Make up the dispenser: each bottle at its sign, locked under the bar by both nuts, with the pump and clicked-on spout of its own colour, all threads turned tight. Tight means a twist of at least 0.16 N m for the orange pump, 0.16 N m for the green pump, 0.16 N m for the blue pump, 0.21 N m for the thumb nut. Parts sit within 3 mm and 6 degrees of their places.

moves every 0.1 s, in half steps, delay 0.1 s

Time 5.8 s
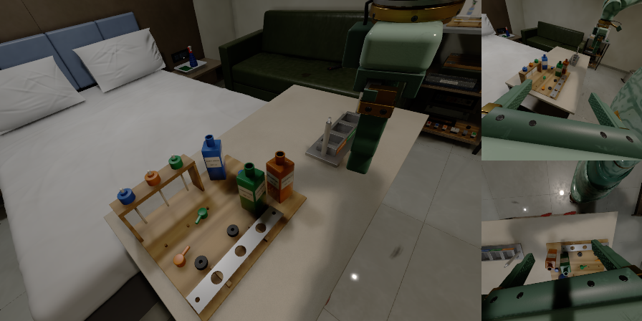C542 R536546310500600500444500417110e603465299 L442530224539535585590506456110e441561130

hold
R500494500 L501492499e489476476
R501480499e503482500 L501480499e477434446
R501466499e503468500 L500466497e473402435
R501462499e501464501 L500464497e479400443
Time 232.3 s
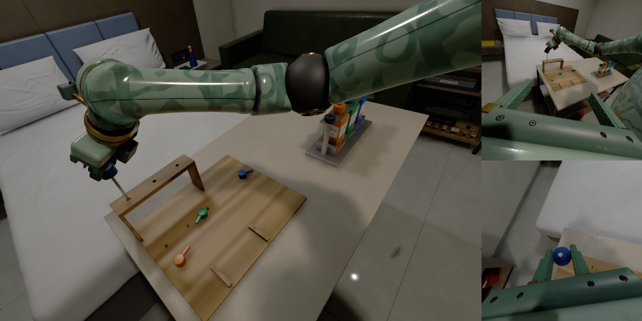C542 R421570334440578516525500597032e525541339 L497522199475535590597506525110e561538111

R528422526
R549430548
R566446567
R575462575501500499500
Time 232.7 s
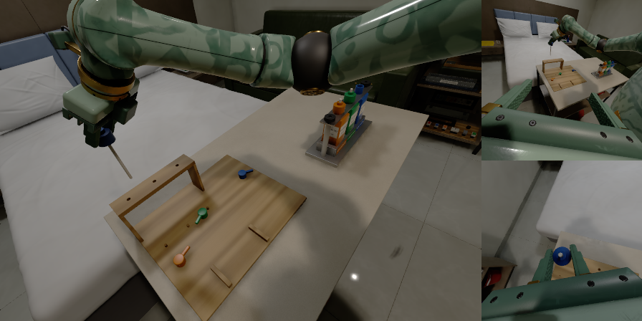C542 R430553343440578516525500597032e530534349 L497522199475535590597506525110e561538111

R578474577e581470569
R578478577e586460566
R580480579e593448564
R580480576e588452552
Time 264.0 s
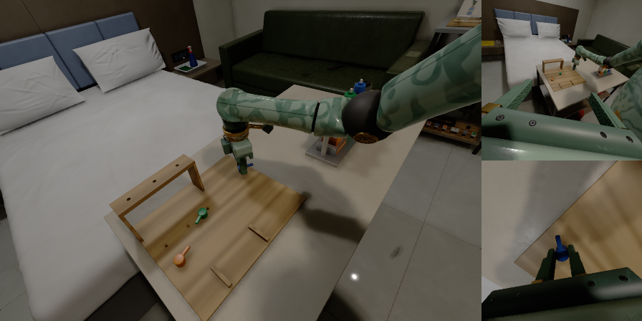C542 R490615374500600501528501404024e555559341 L497522199475535590597506525110e561538111

R561420534499526499500e537500515
R575434545499530499500e545498517
R584448550499530499500e550496519
R590456553499530499500e555490520
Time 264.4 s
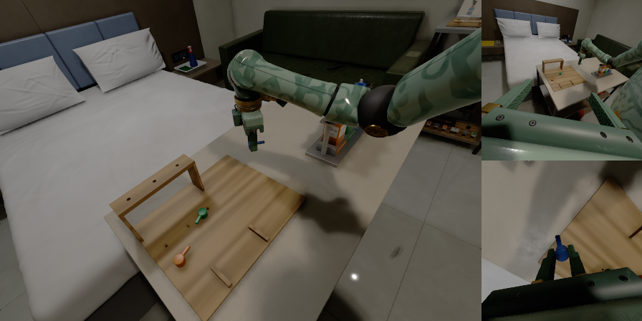C542 R500601380500600500513501401024e562559343 L497522199475535590597506525110e561538111

R593462553499532499500e565480527
R591462554500532500500e572468534
R591462554500532500500e575462536
R590464553499530499500e571460532
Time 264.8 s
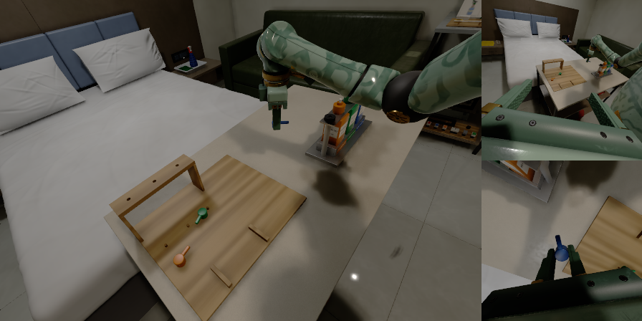C542 R521591392499600500488500401024e580554350 L497522199475535590597506525110e561538111

R590464553500530497500
R591466554501532499500
R591466554500532500500e554464515
R591468554500530500500e550462513
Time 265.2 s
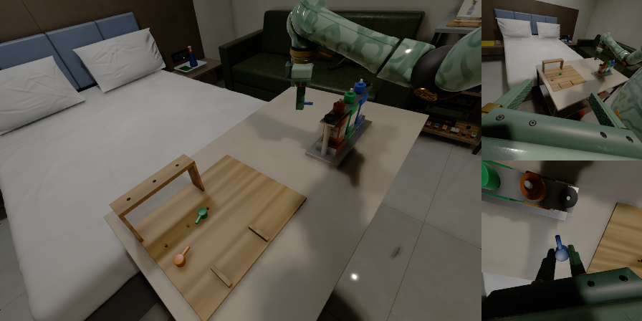C542 R538585402500600500469500405024e589548353 L497522199475535590597506525110e561538111

R591468554501530499500e539468511
R591470554501530499500e529476507
R591470554500530500500e520478508
R591472554500528500500e515476511
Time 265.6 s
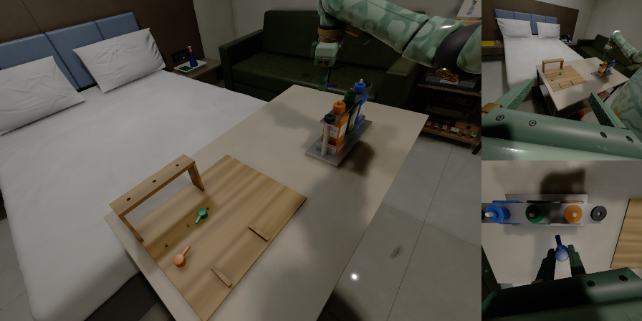C542 R557578413499600500448500414024e597542356 L497522199475535590597506525110e561538111

R594474554500526497500e508474512
R588480552500520497500
R577490546501512499500
R551512530
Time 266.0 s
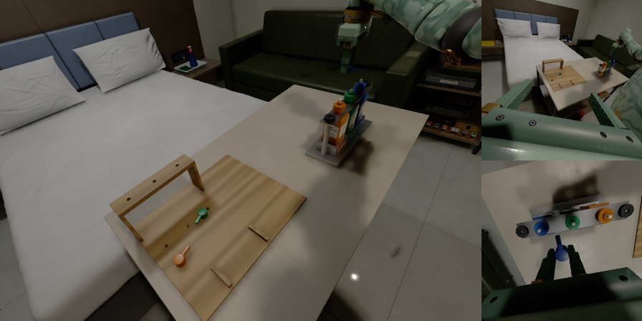C542 R578572426499600499433499426024e599535359 L497522199475535590597506525110e561538111

R527530514
R509526505
hold
hold
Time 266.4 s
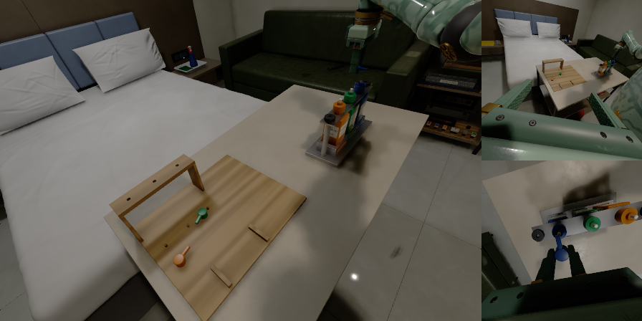C542 R583576429500600500432500427024e599535359 L497522199475535590597506525110e561538111

R501500499
hold
hold
R501500499
